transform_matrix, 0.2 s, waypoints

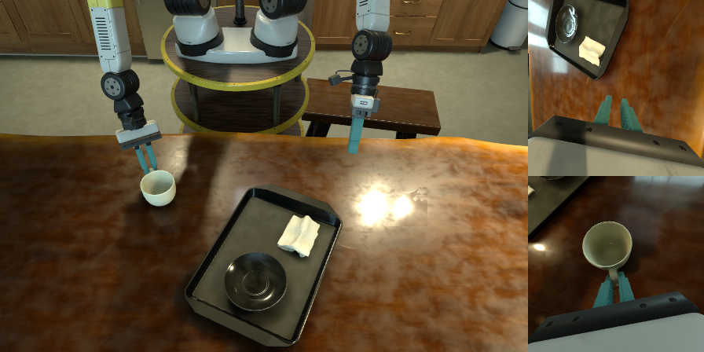R 616 -220 39, 41 22 -89, 47 -88 0, 13. L 606 339 145, 46 -8 -88, -87 16 -47, 21. Camera 1364 93 874, -67 1 -75, -1 100 1
right matrix: 0.785 0.468 0.405 0.616 0.415 -0.884 0.216 -0.220 0.459 -0.001 -0.888 0.039; gripper: 0.013
left matrix: -0.176 -0.871 0.459 0.606 -0.984 0.156 -0.083 0.339 0.000 -0.466 -0.885 0.145; gripper: 0.021

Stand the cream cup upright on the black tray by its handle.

right matrix: 0.784 0.468 0.407 0.616 0.415 -0.884 0.216 -0.220 0.461 0.000 -0.887 0.041; gripper: 0.000
left matrix: -0.176 -0.871 0.459 0.606 -0.984 0.156 -0.083 0.339 0.001 -0.466 -0.885 0.145
